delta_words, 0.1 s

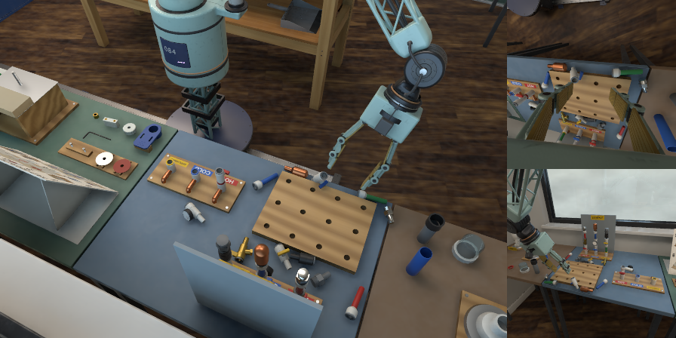R 255 857 634, -36 91 -19, 82 21 -53, 96. Base. Camera 977, -2 80 60, 100 2 0

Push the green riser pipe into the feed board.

R right 51 down 17 near 10 tipaway 8 ccw 6 tipright 9
